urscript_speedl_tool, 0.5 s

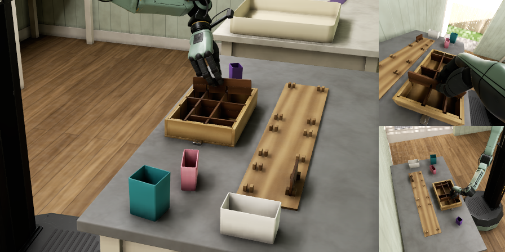R 100 659 1752, 37 91 -19, -34 -6 -94, 1, tips 20 45 148, 31 64 150, 8 65 150, -14 52 68. Base. Camera 748, 1 42 91, 100 -2 0

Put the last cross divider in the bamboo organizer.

speedl(in_tool([-0.005, 0.000, 0.017, 0.00, -0.10, -0.01]), a=5)
rq_move(255)
set_thumb([0.000, 0.000, 0.000])
set_index([0.000, 0.000, 0.000])
set_middle([0.000, 0.000, 0.000])
set_ring([0.000, 0.000, 0.000])
set_base([0.000, 0.000, 0.000])
